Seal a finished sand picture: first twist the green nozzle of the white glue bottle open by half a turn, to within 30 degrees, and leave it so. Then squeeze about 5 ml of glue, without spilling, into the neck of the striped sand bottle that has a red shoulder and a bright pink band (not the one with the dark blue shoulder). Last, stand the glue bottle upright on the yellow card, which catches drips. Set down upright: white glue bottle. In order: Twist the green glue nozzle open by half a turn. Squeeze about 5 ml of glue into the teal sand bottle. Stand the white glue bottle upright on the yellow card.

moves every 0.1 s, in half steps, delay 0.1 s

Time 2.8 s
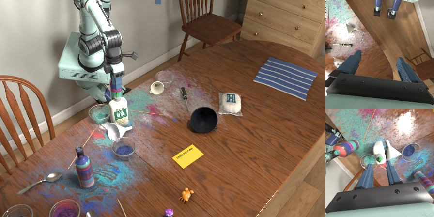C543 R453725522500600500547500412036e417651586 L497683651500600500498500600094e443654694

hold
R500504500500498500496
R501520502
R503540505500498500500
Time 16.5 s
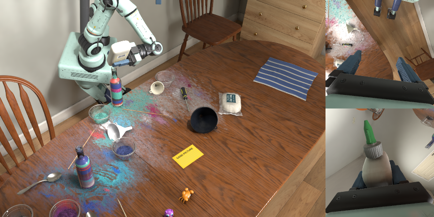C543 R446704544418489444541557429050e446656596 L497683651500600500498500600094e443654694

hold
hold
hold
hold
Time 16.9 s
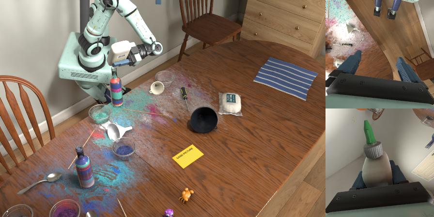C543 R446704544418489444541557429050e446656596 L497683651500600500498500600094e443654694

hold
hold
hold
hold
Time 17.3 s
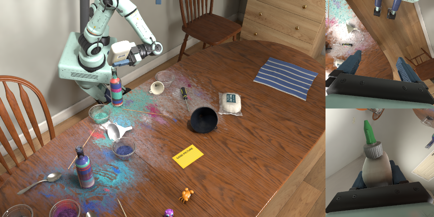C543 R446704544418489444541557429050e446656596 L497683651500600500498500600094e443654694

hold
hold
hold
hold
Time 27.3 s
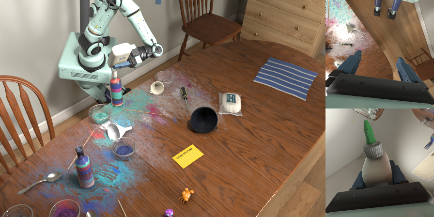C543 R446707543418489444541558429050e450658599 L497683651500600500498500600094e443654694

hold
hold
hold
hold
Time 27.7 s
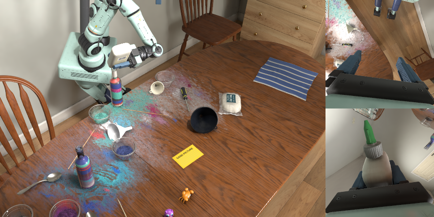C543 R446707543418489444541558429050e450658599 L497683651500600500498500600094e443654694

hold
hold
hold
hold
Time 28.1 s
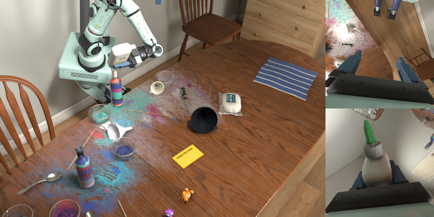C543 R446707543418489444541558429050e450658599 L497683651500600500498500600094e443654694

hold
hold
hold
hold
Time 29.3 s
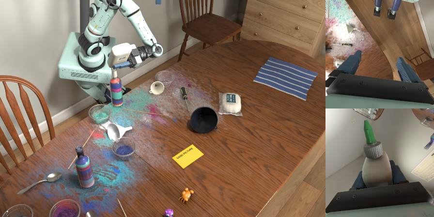C543 R446707543418489444541558429050e450658599 L497683651500600500498500600094e443654694

hold
hold
hold
hold
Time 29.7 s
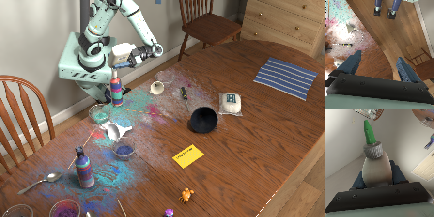C543 R446707543418489444541558429050e450658599 L497683651500600500498500600094e443654694

hold
hold
hold
hold
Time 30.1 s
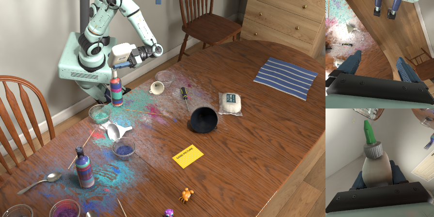C543 R446707543418489444541558429050e450658599 L497683651500600500498500600094e443654694

hold
hold
hold
hold
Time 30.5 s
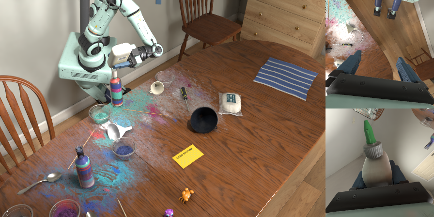C543 R446707543418489444541558429050e450658599 L497683651500600500498500600094e443654694

hold
hold
hold
hold
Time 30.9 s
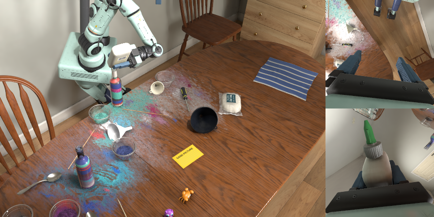C543 R446707543418489444541558429050e450658599 L497683651500600500498500600094e443654694

hold
hold
hold
hold
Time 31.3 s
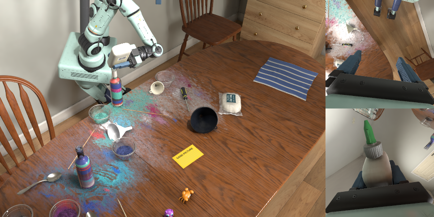C543 R446707543418489444541558429050e450658599 L497683651500600500498500600094e443654694

hold
hold
hold
hold
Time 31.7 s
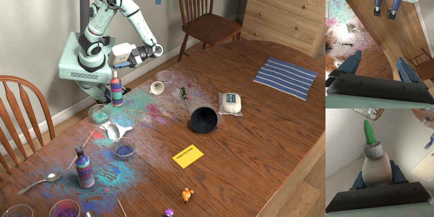C543 R446707543418489444541558429050e450658599 L497683651500600500498500600094e443654694

hold
hold
hold
hold
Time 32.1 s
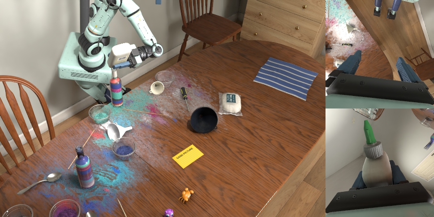C543 R446707543418489444541558429050e450658599 L497683651500600500498500600094e443654694

hold
hold
hold
hold
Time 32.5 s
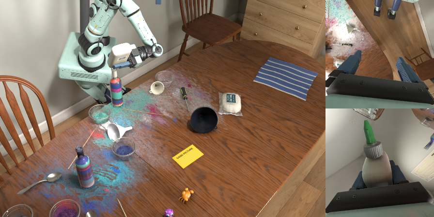C543 R446707543418489444541558429050e450658599 L497683651500600500498500600094e443654694

hold
hold
hold
hold
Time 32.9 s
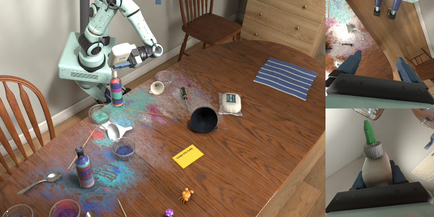C543 R446707543418489444541558429050e450658599 L497683651500600500498500600094e443654694

hold
hold
hold
hold
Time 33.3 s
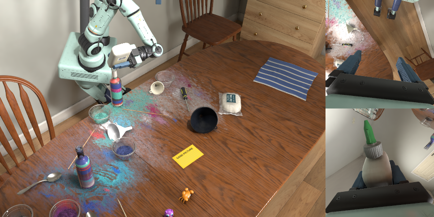C543 R446707543418489444541558429050e450658599 L497683651500600500498500600094e443654694

hold
hold
hold
hold
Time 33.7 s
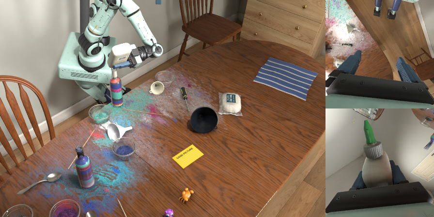C543 R446707543418489444541558429050e450658599 L497683651500600500498500600094e443654694

hold
hold
hold
hold
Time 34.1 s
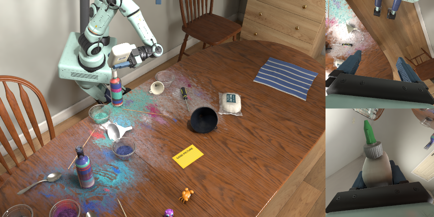C543 R446707543418489444541558429050e450658599 L497683651500600500498500600094e443654694

hold
hold
hold
hold
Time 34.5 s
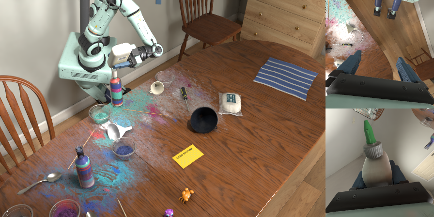C543 R446707543418489444541558429050e450658599 L497683651500600500498500600094e443654694

hold
hold
hold
hold
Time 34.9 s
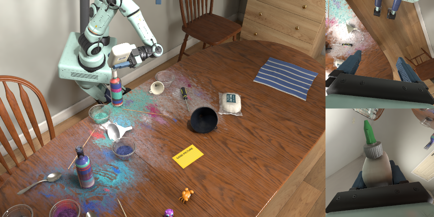C543 R446707543418489444541558429050e450658599 L497683651500600500498500600094e443654694

hold
hold
hold
hold
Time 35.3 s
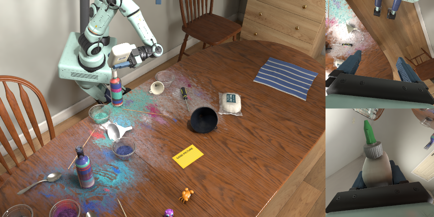C543 R446707543418489444541558429050e450658599 L497683651500600500498500600094e443654694

hold
hold
hold
hold
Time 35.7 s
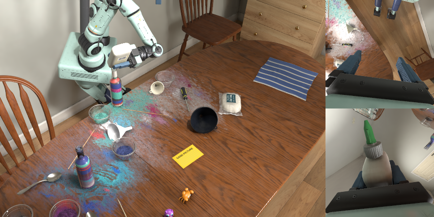C543 R446707543418489444541558429050e450658599 L497683651500600500498500600094e443654694

R505504493510500506500e510506510
R510510485524500514500e521510521
R516518475540500523500e535516533
R520524470551498531500e539520538
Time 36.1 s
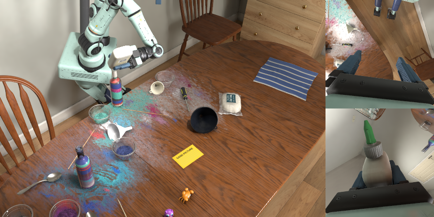C543 R447708542418489443538565434050e451658601 L497683651500600500498500600094e443654694

R522530469559494536500e531518524
R526534472563490538500
R527536478564484540500
R532540487562478541500
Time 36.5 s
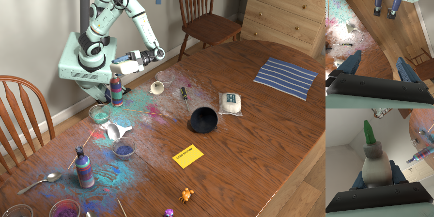C543 R451713537422494437523590463050e457661605 L497683651500600500498500600094e443654694

R536542494558470543500
R540544498555466545500
R546546500551462547500
R549548498548462549500
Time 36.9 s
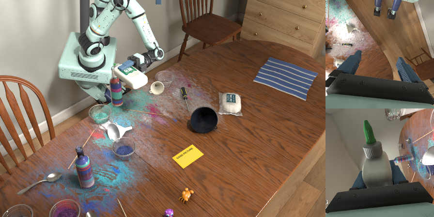C543 R457721535435500424501600499050e456661604 L497683651500600500498500600094e443654694

R554546495544462551500
R558542489541462553500
R561538482537462555500
R562534475536462556500
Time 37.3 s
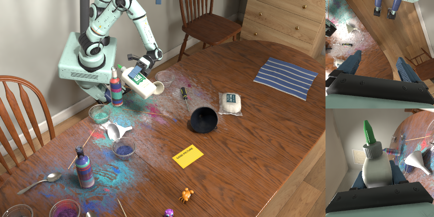C543 R466729534454505412468592522050e458662605 L497683651500600500498500600094e443654694

R566530466533460559500
R567528456530460561500
R569524448523460563500
R567522440520460564500e512514477
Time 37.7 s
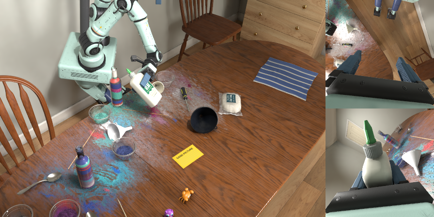C543 R477734528472510404432569527050e460664604 L497683651500600500498500600094e443654694

R564518434516460566500
R560516428514460566500
R557514422509460566500
R556510416505460566500
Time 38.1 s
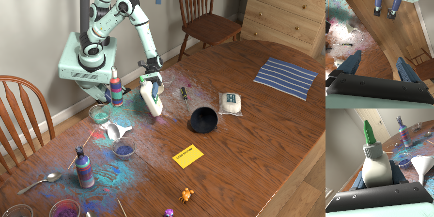C543 R488738516491513401407534513050e462667600 L497683651500600500498500600094e443654694

R572506403500458557500
R592502389498454542500
R613498382497454524500
R624496381498456513500
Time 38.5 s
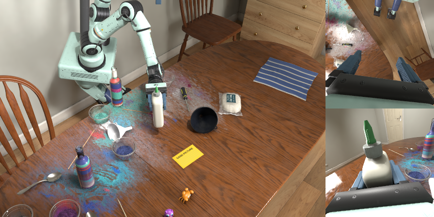C543 R501740499512513402401503489050e466672595 L497683651500600500498500600094e443654694

R629496382500464504500
R627498383500472500500
R620510387
R608530399500490500500
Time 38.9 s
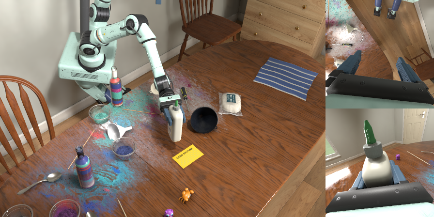C543 R523740479530514406405500469050e472684586 L497683651500600500498500600094e443654694

R580554426
R552568453
R527564478
R513550490
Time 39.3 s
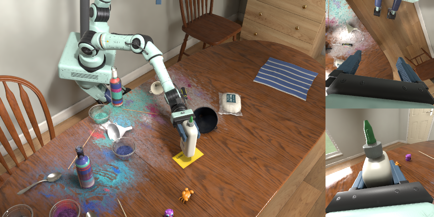C543 R536750466533514407406499467050e478704576 L497683651500600500498500600094e443654694

R505532497
R502522499
R501518497
R502516499
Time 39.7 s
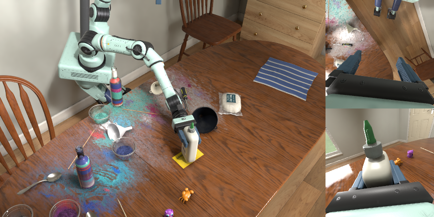C543 R537756465533514407406499467050e479712574 L497683651500600500498500600094e443654694

R502510499
hold
hold
hold
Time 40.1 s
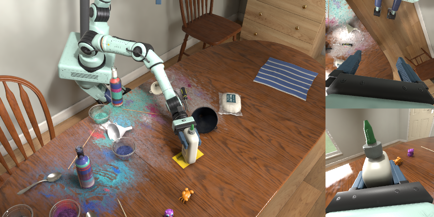C543 R537758465533514407406500467050e479714574 L497683651500600500498500600094e443654694

hold
R500502500500500500526
hold
hold
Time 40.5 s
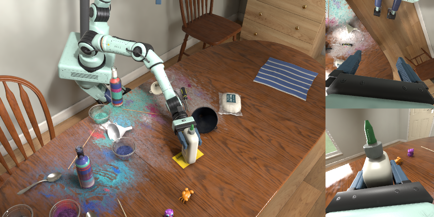C543 R537758465533514407406500467071e479714574 L497683651500600500498500600094e443654694

hold
R495498512
R487494535
R477486565
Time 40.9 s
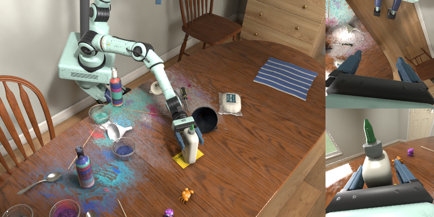C543 R537758466533514407406500467076e480714574 L497683651500600500498500600094e443654694

R468476591
R465458597
R465436593
R470424574
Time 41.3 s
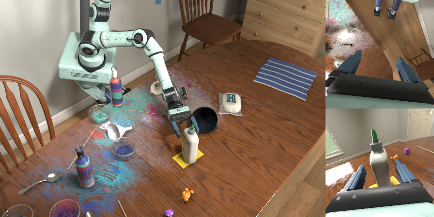C543 R532753481533514407406500466076e480701583 L497683651500600500498500600094e443654694

R479424553
R487442530
R494466515
hold
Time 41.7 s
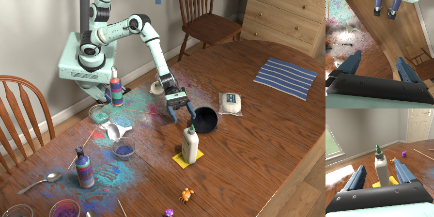C543 R528742489533514407406500466076e475686590 L497683652500600500498500600094e443654694

hold
hold
hold
hold
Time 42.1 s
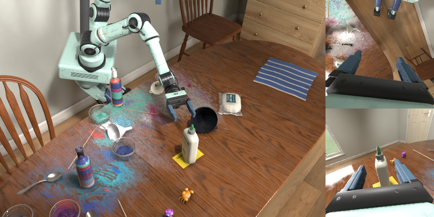C543 R528741490533514407406500467076e475684591 L497683651500600500498500600094e443654694

hold
hold
hold
hold
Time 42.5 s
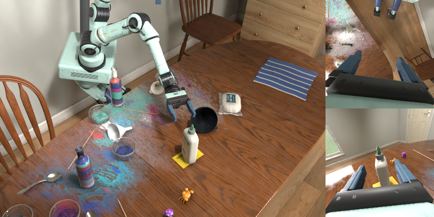C543 R528741490533514407406500467076e475684591 L497683651500600500498500600094e443654694

hold
hold
hold
hold
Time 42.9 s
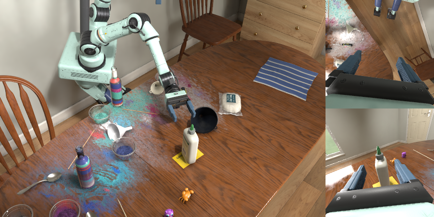C543 R528741490533514407406500467076e475684591 L497683651500600500498500600094e443654694

hold
hold
hold
